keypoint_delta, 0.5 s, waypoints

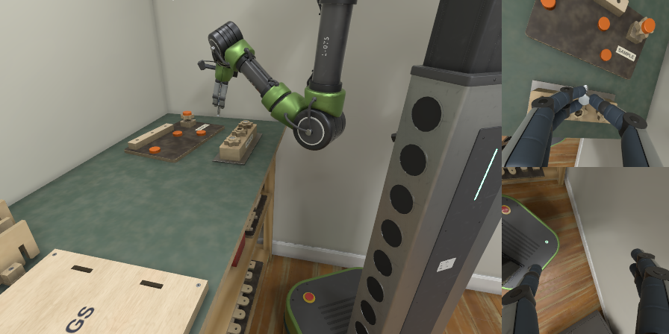R 544 474 899, 0 92 39, 40 -36 84, 126, tips 0 -75 146, 12 74 147, -12 74 147. L -106 252 956, -21 95 22, 12 -20 97, 5, tips 0 13 145, 12 -8 147, -12 -11 146. Base. Camera 1241, 0 47 89, 100 0 0

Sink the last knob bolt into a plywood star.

R500500500 L540527528552516444548506455t500485494i500513495m500513495 B500500500
